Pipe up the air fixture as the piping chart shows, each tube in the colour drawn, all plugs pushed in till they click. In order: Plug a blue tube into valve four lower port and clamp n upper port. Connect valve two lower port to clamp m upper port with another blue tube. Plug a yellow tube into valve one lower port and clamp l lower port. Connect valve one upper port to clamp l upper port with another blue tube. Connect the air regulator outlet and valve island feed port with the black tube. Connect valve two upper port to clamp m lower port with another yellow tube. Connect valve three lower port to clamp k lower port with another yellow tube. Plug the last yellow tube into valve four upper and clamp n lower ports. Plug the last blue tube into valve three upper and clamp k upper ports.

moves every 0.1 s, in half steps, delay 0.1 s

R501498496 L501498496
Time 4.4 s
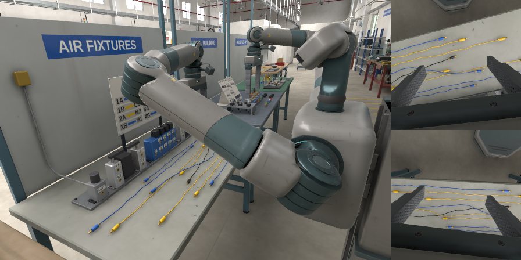C520 R569554538500600500445500416128e652502529 L493568469500600500446500416128e464514390

B501497500
B505491502
B510482504
B514472505
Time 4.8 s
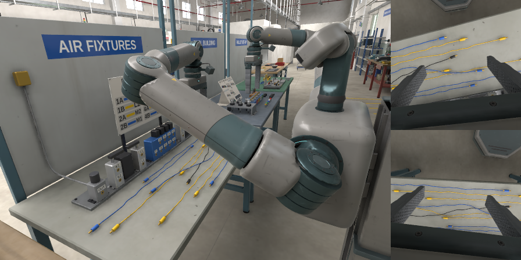C520 R569553539500600500446500416128e652502531 L493568470500600500446500416128e465514392

B518463506
L504500505 B523456507
B526450508
B528446509
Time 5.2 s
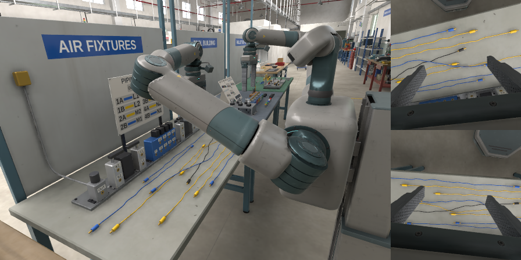C520 R568554556500600500447500415128e651502549 L493568486500600500447500415128e466514407

R501498498 B530443510
B531441510
B531440510
B530441510
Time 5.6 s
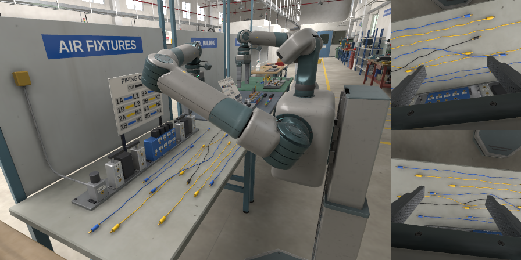C520 R565554587500600500450500413128e649502578 L493568514500600500450500413128e468514430

B529444510
B527448509
B524453508
B520460507
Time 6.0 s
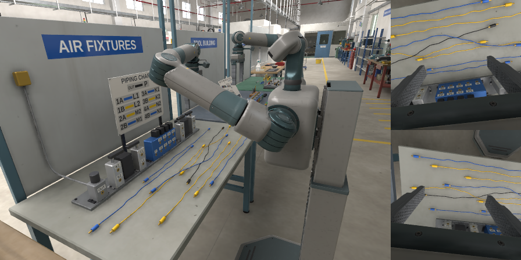C520 R562554613500600500452500412128e646502607 L492568538500600500453500412128e470514454

B516468506
B512477504
B508486502
hold
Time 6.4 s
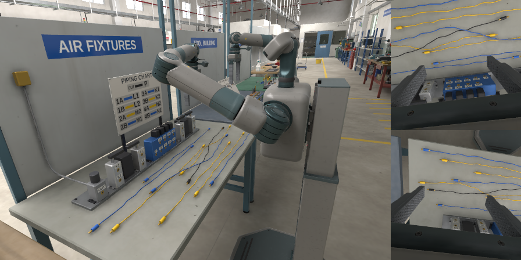C520 R560554626500600500454500411128e644502624 L491568550500600500454500411128e470514467

hold
hold
hold
hold
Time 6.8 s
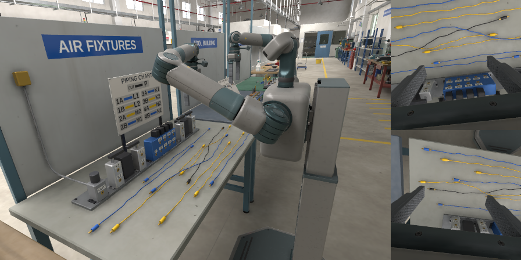C520 R560553626500600500454500411128e644502625 L491568550500600500454500411128e470514469

hold
hold
hold
hold
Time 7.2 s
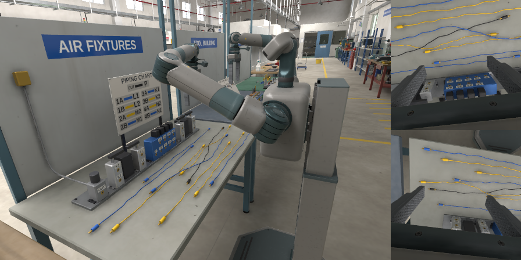C520 R560554627500600500454500411128e644502626 L491568551500600500454500411128e470514469

R502498497
R501500498 L501500498
Re496496505 Le496498505
Re497490508 Le495494504
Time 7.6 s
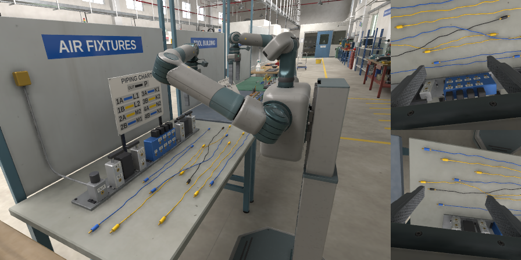C520 R560554627500600500454500411128e644502626 L491568551500600500454500411128e470514469

Re498488509 Le493490502
Re498486509 Le493490502
R502500497e498484509 Le492488504
Re499482512 Le490486503
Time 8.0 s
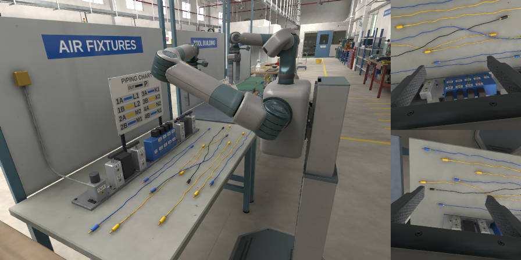C520 R560554627500600500454500411128e644501627 L491568551500600500454500411128e469512469

Re498480513 Le489484505
Re499478514 Le489482505
Re499474514 L502500497e489480505
Re498472516 Le489478505
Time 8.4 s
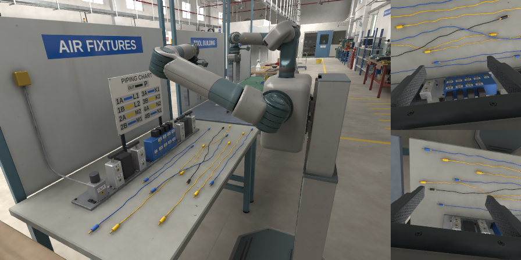C520 R560554627500600500454500411128e644497629 L491568551500600500454500411128e468509469

Re498472516 Le489478505
Re497472515 Le489478505
Re497472515 Le489480505
Re497472515 Le489478505
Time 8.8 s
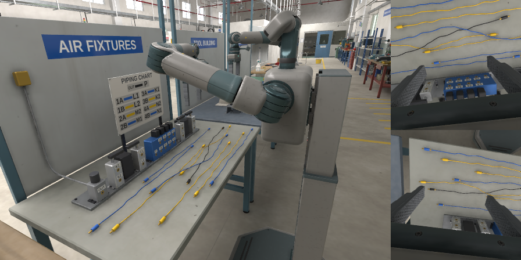C520 R560554627500600500454500411128e645492631 L491568551500600500454500411128e466504470

Re497472515 Le489478505
Re495470514 Le491478506
Re495470514 Le491480506
Re495470514 Le491480506
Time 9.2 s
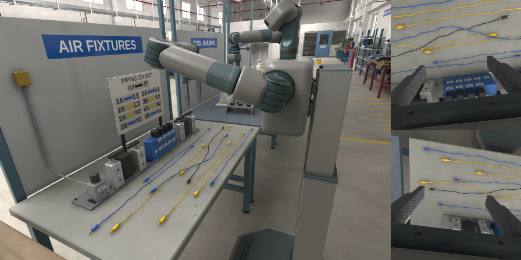C520 R560554627500600500454500411128e645487634 L491568551500600500454500411128e464500470

Re493470512 Le492478507
Re493470512 Le492480507
Re493470512 Le492480507
R501496496e492470511 Le492480507
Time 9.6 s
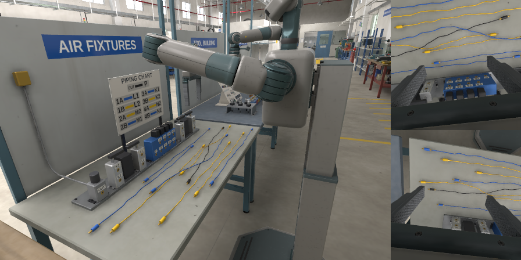C520 R560554627500600500454500411128e645482636 L491568551500600500454500411128e462496471

Re493474510 Le495484506
Re494478508 L501498496e496488505
Re495482506 Le496490505
Re494484505 Le496492505
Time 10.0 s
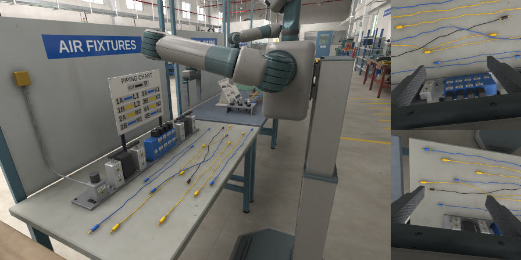C520 R560554627500600500454500411128e644477637 L491568551500600500454500411128e461493471

hold
R502496497e495490504 L502496497e499496504
hold
hold
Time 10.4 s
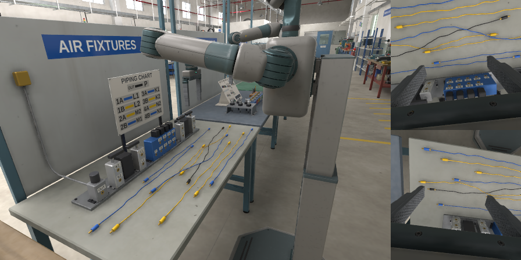C520 R560554627500600500454500411128e644476638 L491568551500600500454500411128e461491472

hold
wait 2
Re495482494
Re492466487
Re489454482
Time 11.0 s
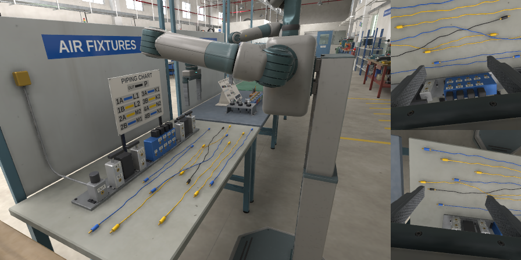C520 R560554627500600500454500411128e644475638 L491568551500600500454500411128e461491472

R508500499502504501460e499466484 L496502492500496500460
R522510504503512502460e519494491 L486512485500490503460
R541524508505522504460 L475528474499482504460
R561538515506532505460e564554500 L464540464500474507460
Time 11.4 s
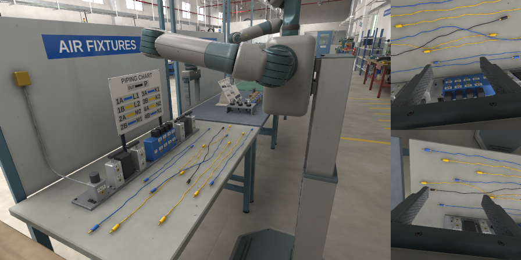C520 R561555627500600500452500412096e645469635 L490569550500600500456500410087e460491471

R574548517509538504460e576554494 L456550455501468508460
R579552518509540504467e576538484 L451554452500464510477
R577552517509542504500e569520477 L448556449500464510500
R570554519509542504500e559508474 L445558447500462510500
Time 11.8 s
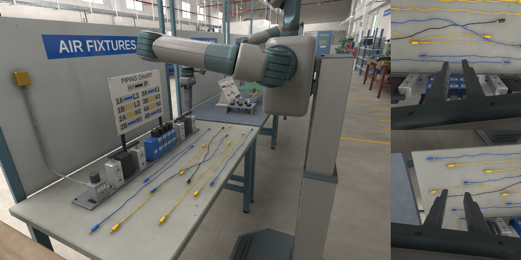C520 R573563630497600505434502425024e658478634 L483577544495600499473498404025e458494465

R561560522509544504500 L443562446500462510500
R543566526512544504500 L443562446499460512500
R520570530512546504500 L445562447499460512500
R494576532511544505500 L444562449499460512500
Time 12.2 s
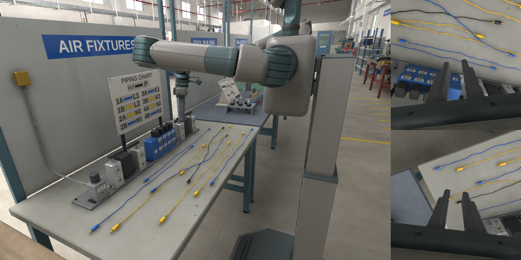C520 R583574634496599512416503445025e667478629 L473588535489599497497497400025e455499458

R471578536509544504500 L445560450500460510500
R451574533509538504500 L448556452500464510500
R439568532509534504500 L454550454500466510500e495522479
R433564527508532506500 L458548456498470509500e496522482
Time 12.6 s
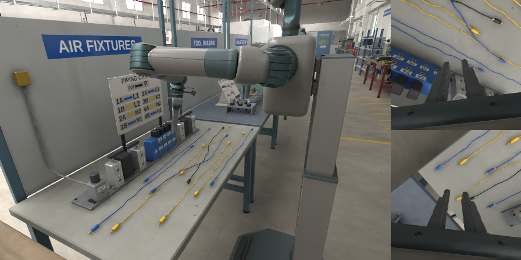C520 R580588641497598518405503469025e662493637 L463599526484599494521497402025e454505452

R430560528508530506500e445714524 L459544458500470507500
R425558527508528503500e431698513 L458544459500470507500
R414560529509528504500e407686501 L454550454500466510500
R406568530509530504500 L448556449500464510500
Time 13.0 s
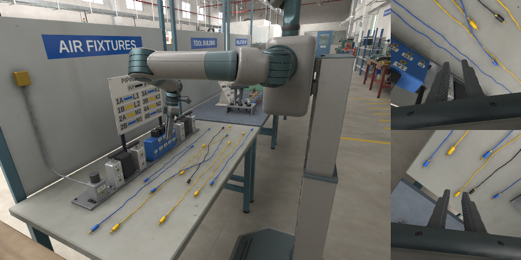C520 R568600647498598522401501488025e653528642 L455608519481598490539498408025e453509449

R399574533509532504500 L445560447500462510500
R398576534509534504500 L446562445500460510500
R397574536511534505500 L445560447501460513500
R398574537511534505500 L445562447499460512500
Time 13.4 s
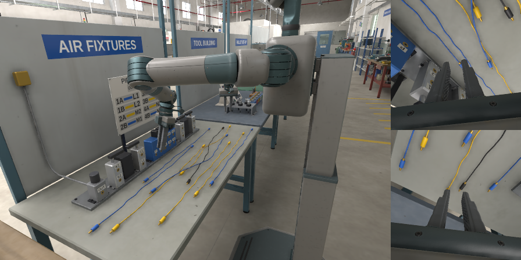C520 R551613653501597526400499508025e635555641 L445619511479596485560501420025e452516444

R400574535511534505500 L446562445499460512500
R400576535511534505500e382550475 L446562445499460512500
R401572534511532505500 L446558448500464510500
R406566533511530505500 L450552453500466510500
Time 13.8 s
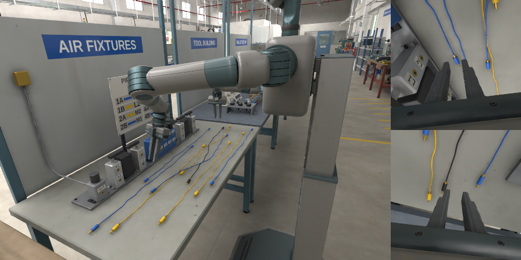C520 R533627660505595530404496529025e614569636 L435630502477595478577505437025e452524442

R423552528508524506500 L461542462501472508500
R445538521506518505500e428514479 L473530473501480508500
R469520512505510504500e457502491 L486516482501488506500
hold
